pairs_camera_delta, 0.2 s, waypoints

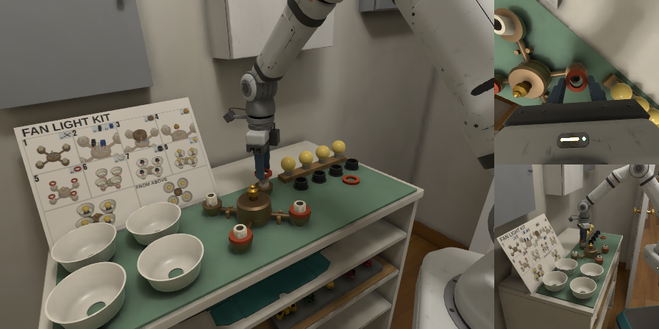R 44 14 762, 7 90 43, 32 -43 84, 43. Base. Camera 429, -7 -90 -43

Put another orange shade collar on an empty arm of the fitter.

position x=-1 y=+6 z=+2 grip=-1 | base forward=+0 left=+0 turn_left=+0.0
